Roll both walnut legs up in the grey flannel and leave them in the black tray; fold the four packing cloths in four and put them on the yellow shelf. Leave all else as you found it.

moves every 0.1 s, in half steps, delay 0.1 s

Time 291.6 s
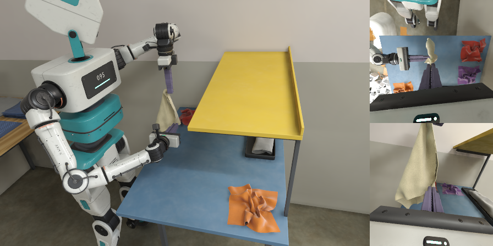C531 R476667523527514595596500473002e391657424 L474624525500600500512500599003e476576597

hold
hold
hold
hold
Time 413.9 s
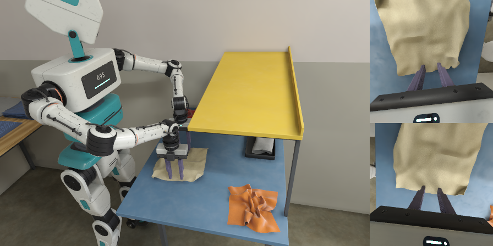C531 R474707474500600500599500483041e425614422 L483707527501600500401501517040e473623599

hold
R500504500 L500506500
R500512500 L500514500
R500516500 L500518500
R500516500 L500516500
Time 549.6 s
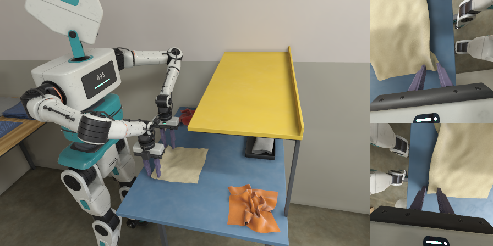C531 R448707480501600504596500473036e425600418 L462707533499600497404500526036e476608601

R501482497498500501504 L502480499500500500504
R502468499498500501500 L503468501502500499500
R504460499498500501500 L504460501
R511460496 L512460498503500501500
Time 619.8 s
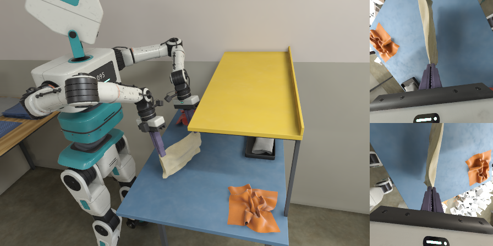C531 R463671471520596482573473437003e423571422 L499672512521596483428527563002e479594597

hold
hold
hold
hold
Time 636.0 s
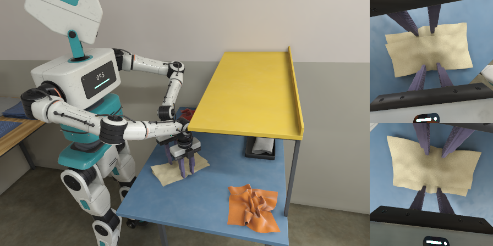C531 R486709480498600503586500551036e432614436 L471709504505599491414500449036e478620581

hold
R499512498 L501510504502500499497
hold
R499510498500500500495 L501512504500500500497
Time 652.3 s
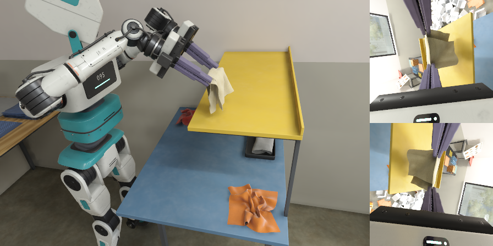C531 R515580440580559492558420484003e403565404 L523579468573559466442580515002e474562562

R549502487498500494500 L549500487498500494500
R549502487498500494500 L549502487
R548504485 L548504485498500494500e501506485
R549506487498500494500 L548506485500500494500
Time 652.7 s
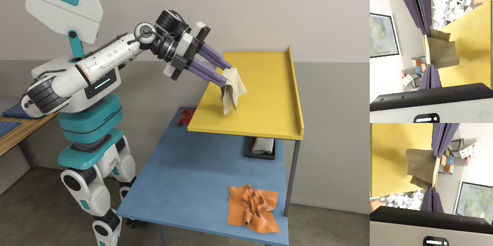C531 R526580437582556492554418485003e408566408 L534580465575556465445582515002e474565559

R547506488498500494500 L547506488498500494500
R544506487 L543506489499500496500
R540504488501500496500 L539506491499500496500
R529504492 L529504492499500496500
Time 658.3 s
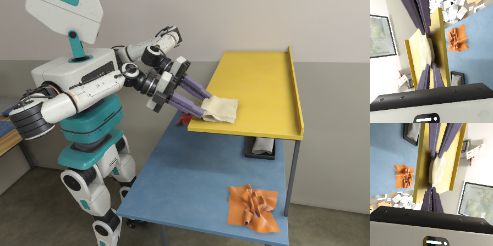C531 R507609442583556491554417485003e398577396 L515609470576555465447583515016e479573567

hold
hold
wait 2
R494496500 L494498502
R490494501 L489494504
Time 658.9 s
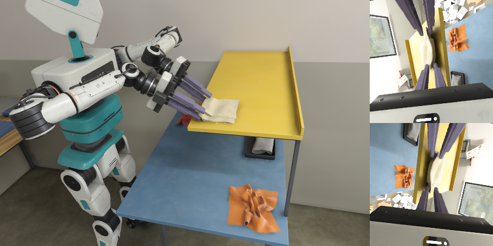C531 R507609443583556491554417485017e398577396 L514608470576555465447583515016e479573567

R484490503 L483490506
R478488503 L481488507
R476486504 L477488508501500502500
R476488504 L475486509
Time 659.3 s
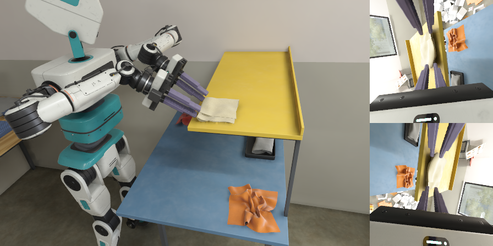C531 R503606443583555491554417485017e396576395 L511606471576555465447583515016e478572568

R477488506501500502500 L478486510501500502500
R475488507501500504500 L479488512501500504500
R475486507501500504500 L477488512501500504500
R475486509502500506500 L476488515501500504500
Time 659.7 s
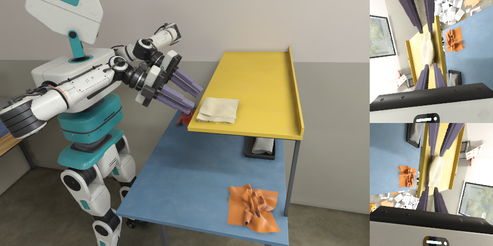C531 R498603445582557492555418485017e393574394 L506603474575557465445582516016e478570569

R474486509 L474486517501500504500
R472486510499500504500e487480500 L475484519502500506500
R471486508500500506500 L477486519
R475486509 L478486516501500504500
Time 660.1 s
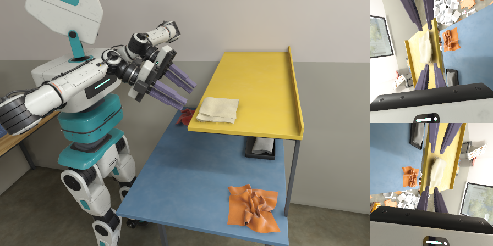C531 R492601446580559492557420484017e391572394 L501601477573559466443580516016e477568571

R481490507501500504500 L481490513
R487492505 L488492508
L494498506501498502500
L499500503
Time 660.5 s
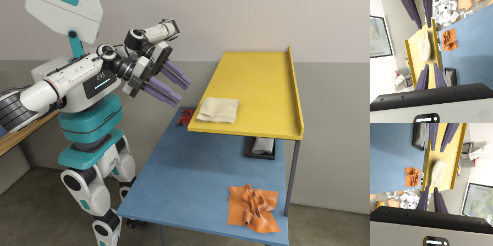C531 R488598448579561492560421484017e389569394 L497598480572561466441579517016e476566572

hold
hold
R500502500
R500508500e499508498 L500508500e499504503
R500522500e497522499 L500522500e499516503
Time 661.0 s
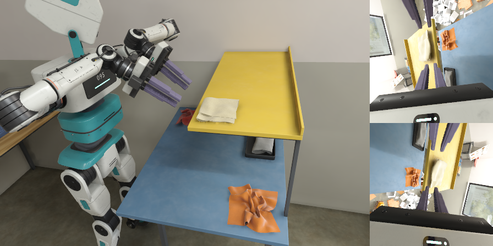C531 R488598448579561492560421484017e389569394 L497598480572561467441579517016e476566572

R500536500e497536499 L500536500e499534503
R500546500e499546498 L500546500e501544502
R500554500e499550498 L500554500e503548501
R500552500e499548498 L500552500e503548501
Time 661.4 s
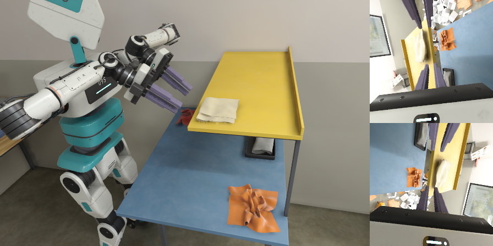C531 R488606448579561492560421484017e389576394 L496606480572561466441579517016e476572572

R500544500e499544498 L502544499e501546502
R500540500e500542500 L502542499e501544502
R500542500e500544500 L500542500e501544502
R500544500e500544500 L500544500e501544502
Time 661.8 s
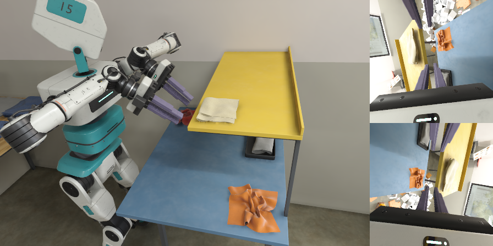C531 R488616448579561492560421484017e389586394 L497616480572561466441579517016e476582572

R500542500e500544500 L500542500e501542502
R500540500e500542500 L500540500e501542502
R500534500e498538501 L500534500e499538503
R500522500e498526501 L500522500e498528501
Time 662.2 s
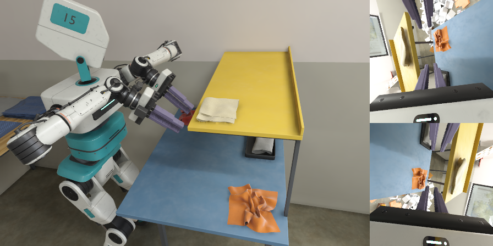C531 R488624448579561492560421484017e389596394 L497625480572561466441579517016e476592572

hold
hold
R500500500
hold
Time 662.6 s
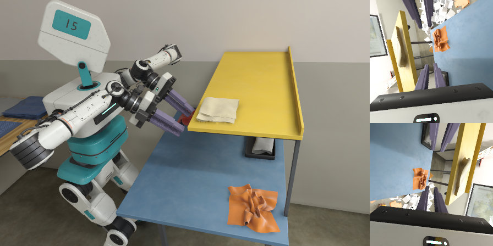C531 R488628448579561492560421484017e389599394 L497628480572561466441579517016e476595572

hold
R498504501503500503500 L499504503497498503514
R494506500505500509500 L500508506493496509500
R491508499508500512500 L501514508489494512500
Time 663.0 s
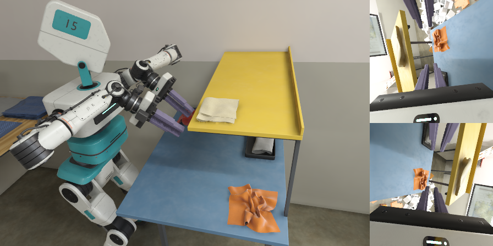C531 R487628448578562493560422483017e389599394 L497628480571561466440578516016e476595572

R489510500512500515500 L501520510486492515500
R487514498512502517500 L501522508485490518500
R487514498513502519500 L503522509484488520500
R485514499513502519500 L503524508484488520500
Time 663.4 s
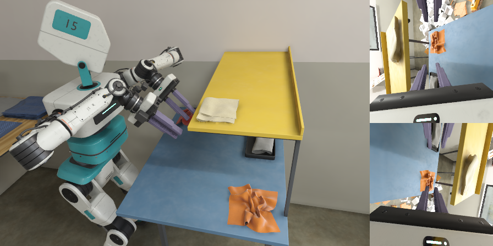C531 R485631448570572498569432476017e389600394 L497633482565567464429571503030e478599576

R485516499513500519500 L501526508484490520500
R487516498513500519500 L499524504482490521500
R487516500513502519500 L501524504482488521500
R485516501514502521500 L501526504484490520500
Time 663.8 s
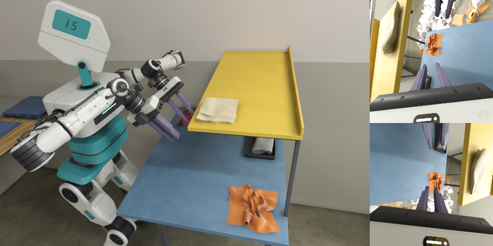C531 R482634447559581506578445470017e389601394 L497638484558571460419558488030e479605581

R485518501514502521500 L501526502483490519500
R485518501513502519500 L500526500483490519500
R485516501513500519500 L500526500484488520500
R485516501513500519500 L500528500484488520500
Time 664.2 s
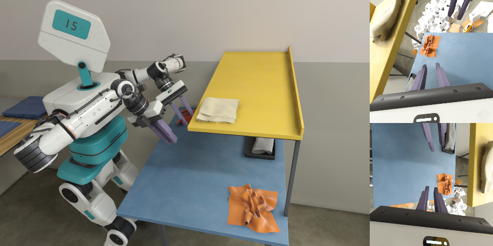C531 R478638448546588514585461464017e391602394 L497644484550574455413543474030e480611585

R486518503513502519500 L502528499484490520500
R486518503513502519500e508502504 L502528499484490520500e500524523
R486518503513502519500 L502528499484488520500e498524526
R486518503513502519500 L501528497483490519500
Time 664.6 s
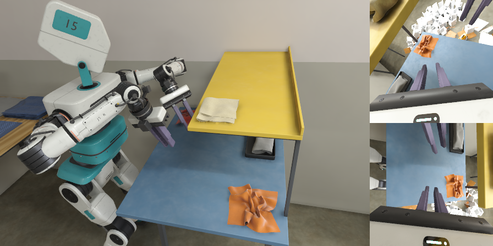C531 R475642448534591522589477460017e393604394 L498650484542576450411525462030e480617589

R486520503514500521500 L501528496483490519500
R486518503514500521500 L502528495482488521500
R486518503510502518514 L503528497484490520510
R488518502505500513500 L505530496490496514500
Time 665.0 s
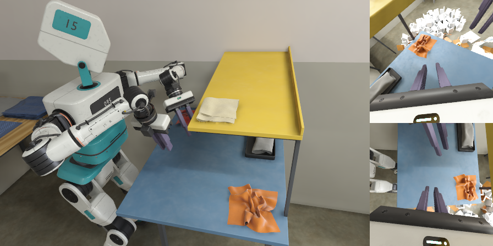C531 R472646449520593531590495458017e395606394 L498656483535575444412506453030e480624593

R489520500499496509500 L508532493496502506500
R489522500496496506500 L517534488499504503500
R489524500492496503500 L524536485500506500500
R489524500492494503500 L529538479500506500500
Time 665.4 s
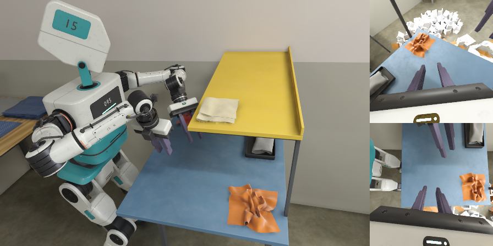C531 R470649449514594531591500459031e396607395 L500662482531574441412500453040e479629595

R491526499492494503500 L532538476500506500500
R491528499492494503500 L537538472500506500500
R489526500492494503500 L541540471500506500500
R489526498492496503500e500500500 L540540469500506500500
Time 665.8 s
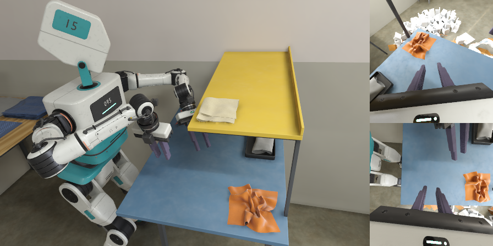C531 R468656449511596526593500464031e397608395 L508672476528575440409500458040e480633591

R490528497492496503500e501496502 L540538469500506500500
R493526498492496503500e505500502 L541536471499506498500e504510469
R494524500492494503500 L539536472499506498500
R494524500492494503500 L533534474500506500500
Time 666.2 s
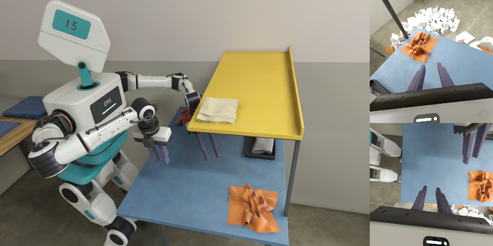C531 R466662448508598521594499467031e397609395 L517680469525575439407500463040e481637584

R493522498493494505510 L530532477500506500500
R494520500495496504500 L526526478500504500500
R496518501496498501500 L523524481
R499518503496498499500 L521524482502500499500
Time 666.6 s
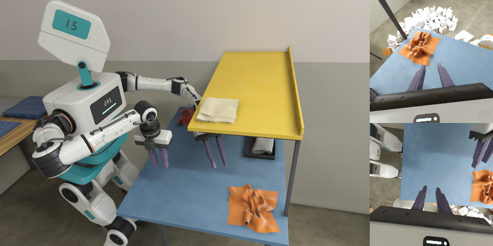C531 R464666448505599516596500470031e399610396 L523687464522575438406499466040e481640576

R499518503496498501500 L520524485
R498518505496498501500 L517524483
R498516505 L517522483
R500516506496498501500 L518520485
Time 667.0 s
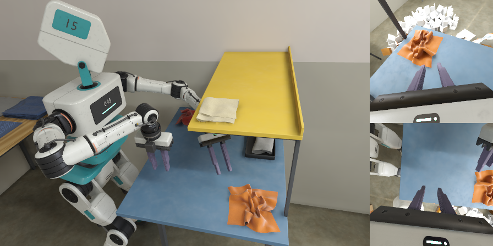C531 R464670449504599514596500472041e400611396 L527691461522576438406500467040e481642570

R500516506 L516520486502500499500
R500514506496498501500 L513518489
R499510504 L511514490
R499506504 L507510491
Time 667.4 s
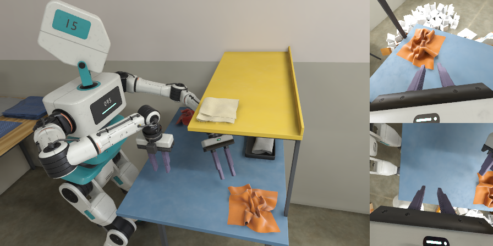C531 R464673450503599511596500473041e402611397 L531696457522576439406500467040e480644565

R501506504498500501500 L504506494
hold
L502500499
hold
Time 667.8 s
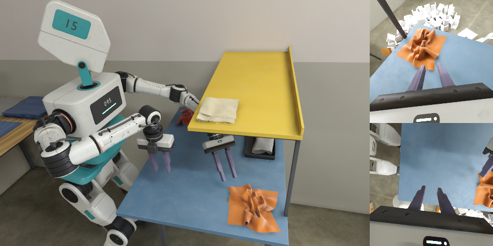C531 R464674451503599510596500473041e403612398 L532697456522576439406500467040e480644563

L500500500
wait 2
R500498500 L500498500
R500494500 L500496500
hold
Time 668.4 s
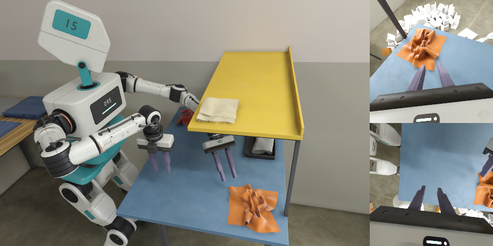C531 R464674451503599510596500473041e403612398 L532697456522576439406500467040e480644563

L501498502
hold
hold
L503504497
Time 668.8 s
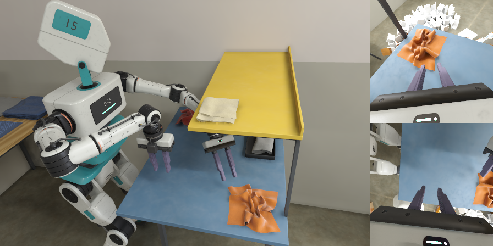C531 R464674451503599510596500473041e403611398 L532697456522576439406500467040e480644563

L508508493
L511512490498500501500
L515516488
L515518488497502499500
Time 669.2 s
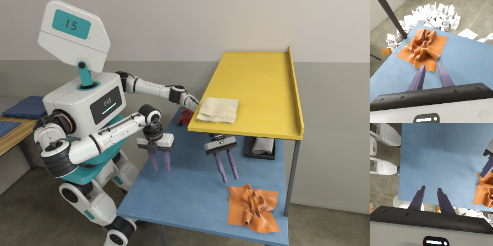C531 R464674451503599510596500473041e403611398 L533698455522576439406500467040e479645561

L512518487497502499500
L509518490
L508516493497500499500
L506512494
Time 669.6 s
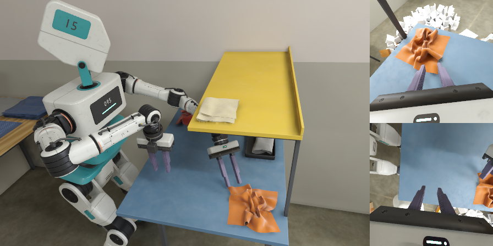C531 R464674451503599510596500473041e403611398 L536702452521575437405500468040e478647556

L504510494500500500500
L503508497
L502506499
hold
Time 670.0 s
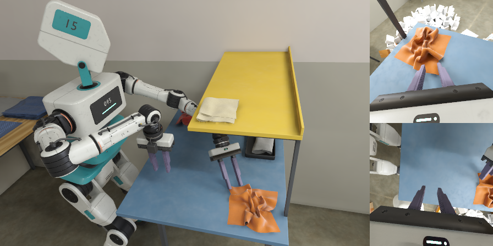C531 R464674451503599510596500473041e403611398 L537705452521575437405500468040e477648553

hold
L500502500
L500510500
L500520500
L500524500
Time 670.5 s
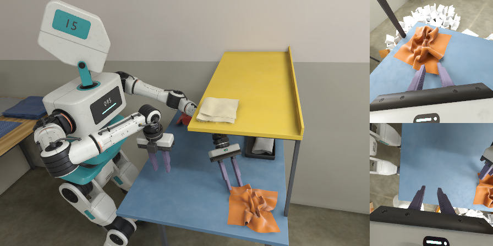C531 R464674451503599510596500473041e403611398 L537706451521575437405500468040e476648553

L500522500
L499526503
L499524503
L499522503
